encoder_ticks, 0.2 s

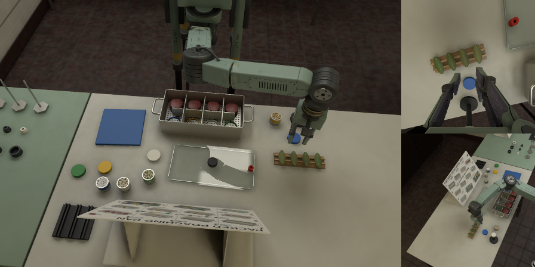R joints 3 110 -85 78 -71 100 93, 672 353 96, -1 -1 -100, -27 -96 1, 32. Torso joints 609. Base. Camera 1271 94 933, -57 -6 -82, -10 99 0
2083,3301,1083,2935,1244,3181,3107,32,609,0,0,2048

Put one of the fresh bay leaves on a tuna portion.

1986,3277,1051,2816,1205,3174,2979,32,609,0,0,2048
